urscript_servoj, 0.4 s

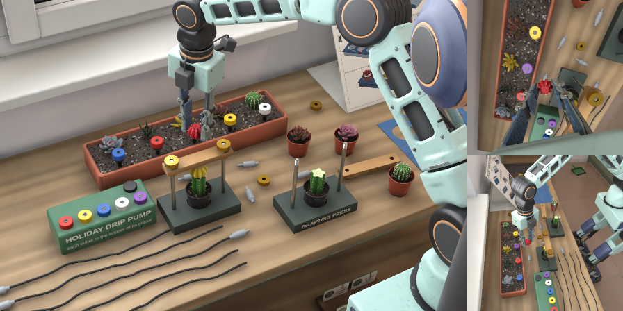R joints -3 46 26 72 -20 65 -90, 606 189 142, 1 1 -100, -87 -49 -2, 34. Torso joints 291. Base. Camera -477 704 1183, 64 -36 -68, -47 -88 2
servoj([-0.0467, 0.8018, 0.4574, 1.2618, -0.3467, 1.1403, -1.5622])
rq_move(192)
set_torso([0.291])
set_base([0.000, 0.000, 0.0000])

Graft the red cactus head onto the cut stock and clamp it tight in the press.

servoj([0.1085, 0.6227, 0.4150, 1.5408, -0.2717, 1.0289, -1.4478])
rq_move(195)
